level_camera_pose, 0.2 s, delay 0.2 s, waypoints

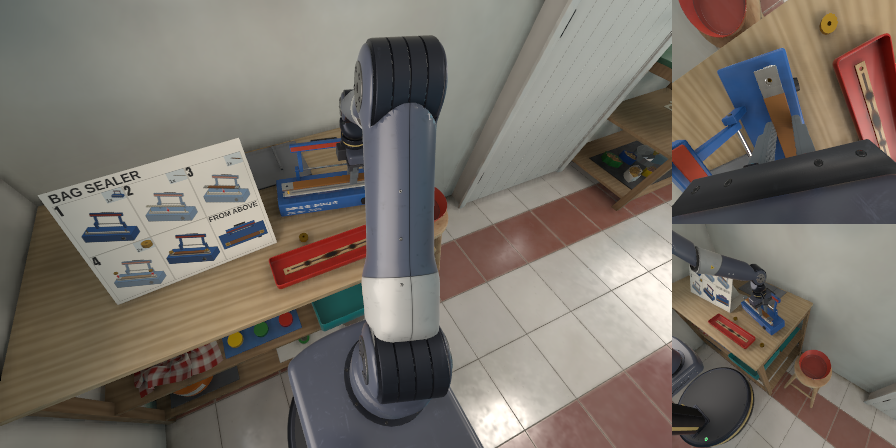R 47 613 610, 0 100 1, 19 1 -98, 25. Base. Head -22 54. Camera 724, 0 81 58, 100 0 0
R512653402500600501519501402025 B500500500 E500500

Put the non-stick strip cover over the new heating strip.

R512654402500600501519501402001 B501500500
